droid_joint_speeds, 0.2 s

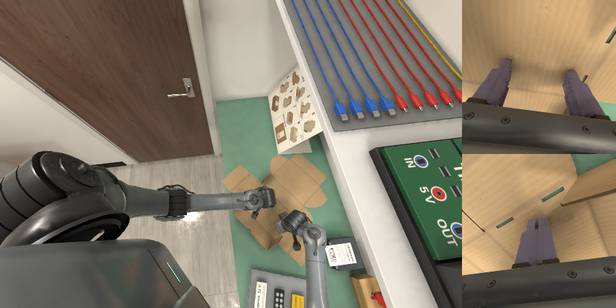R joints 20 11 -45 63 -49 -61 16, 401 -86 32, 0 0 -100, -94 33 0, 2. L joints 9 0 -38 63 4 -61 35, 432 46 17, 21 0 -98, -1 100 0, 70. Torso joints 742. Base. Camera 199 43 971, 26 29 -92, 75 -67 0

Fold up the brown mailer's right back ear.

[0.03, -0.18, 0.60, -0.28, 0.18, -0.22, 0.60, 0.73, 0.00, 0.00, 0.00, 0.00, 0.00, 0.00, 0.00, 0.25, 0.000, 0.000, 0.000, 0.00]
